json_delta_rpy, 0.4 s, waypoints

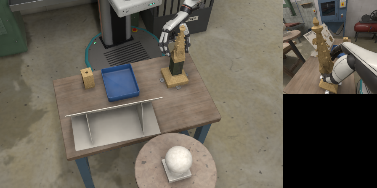R 656 10 208, 63 -11 -77, -16 -99 1, 74, tips 22 20 176, 33 114 178, 9 115 178, -14 57 93, -30 56 84. Base. Camera 1544 -648 1420, -50 26 -83, 44 90 2

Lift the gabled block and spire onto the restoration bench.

{"arm": {"position": {"x": 7.7, "y": -1.1, "z": -7.0}, "rotation": {"roll": 0.1, "pitch": -0.3, "yaw": 0.2}, "thumb": {"thumb_x": 0.0, "thumb_y": -1.0, "thumb_z": 0.0}, "index": {"index_x": 0.0, "index_y": -1.0, "index_z": 0.0}, "middle": {"middle_x": 0.0, "middle_y": -1.0, "middle_z": 0.0}, "ring": {"ring_x": 0.3, "ring_y": 0.1, "ring_z": -0.1}, "little": {"little_x": 0.0, "little_y": 0.0, "little_z": 1.0}}}
